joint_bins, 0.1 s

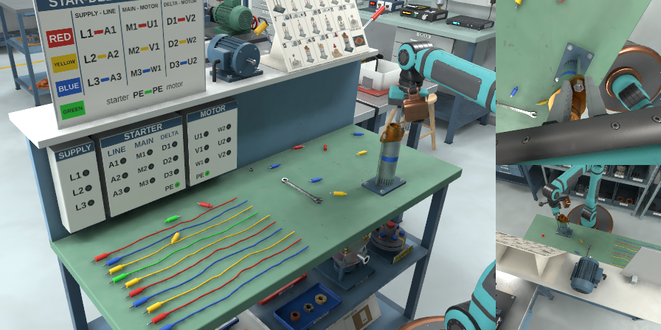R joints 16 -13 102 0 91 -146, 501 -123 201, 1 0 -100, -76 -65 0, 20. Base. Camera -304 1097 811, 70 -53 -48, -60 -80 2

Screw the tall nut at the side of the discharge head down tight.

128 128 128 128 128 128 16 128 128 128
